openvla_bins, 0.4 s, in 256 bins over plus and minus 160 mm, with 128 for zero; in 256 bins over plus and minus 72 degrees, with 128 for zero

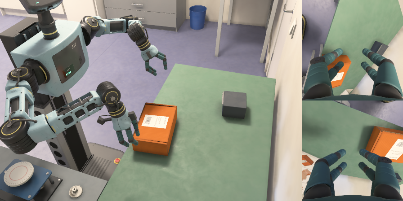R -72 144 1009, 31 76 57, 8 -62 78, 30, tips 18 -23 131, 19 23 131, -19 23 131, -19 -23 131. L 43 -161 1350, 52 72 47, 86 -46 -23, 44, tips 19 30 131, 19 -31 131, -19 -30 131, -19 30 131. Base. Camera 1770, -7 -75 -65

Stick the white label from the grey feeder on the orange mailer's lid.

done
